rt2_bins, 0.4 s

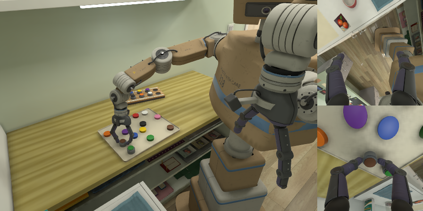R 533 -137 28, 7 16 -99, -90 43 0, 36, tips 0 -27 146, 0 26 147. L 225 343 369, 0 0 -100, 0 -100 0, 126, tips 0 75 146, 0 -74 147. Base. Camera 465 595 661, -13 -84 -52, -98 17 -3

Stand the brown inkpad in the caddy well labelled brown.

0 127 127 138 128 128 128 219 128 137 125 128 115 123 128 128 128 128 128 128 0 128 128 128 128 128 128 128 128 128
